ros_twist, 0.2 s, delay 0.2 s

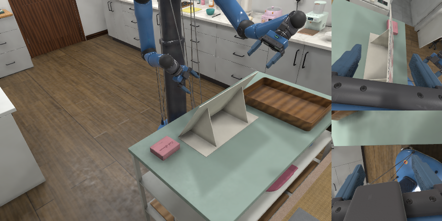R 380 -52 137, 2 64 -77, 43 -70 -57, 94. L 698 136 385, 11 -80 -59, -91 -31 25, 94. Base. Camera 1601 -538 897, -79 20 -58, 30 95 -8

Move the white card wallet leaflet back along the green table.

finished: true
